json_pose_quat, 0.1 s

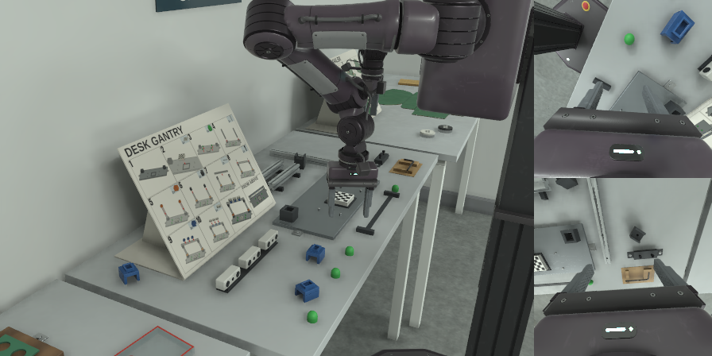R 367 -391 949, 0 1 -100, 0 -100 -1, 110. L 255 93 849, 0 -1 -100, 89 47 0, 72. Base. Camera -75 1174 1399, 42 -82 -39, -89 -46 2
{"right": {"position": [0.367, -0.391, 0.949], "rotation": [0.003, -1.000, 0.002, 0.002], "gripper": 0.110}, "left": {"position": [0.255, 0.093, 0.849], "rotation": [0.001, 0.517, 0.856, -0.003], "gripper": 0.072}, "base": [0.000, 0.000, 0.000]}

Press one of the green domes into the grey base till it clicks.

{"right": {"position": [0.368, -0.390, 0.949], "rotation": [0.002, -1.000, 0.002, 0.002]}, "left": {"position": [0.234, 0.137, 0.843], "rotation": [-0.002, 0.634, 0.773, 0.001]}}
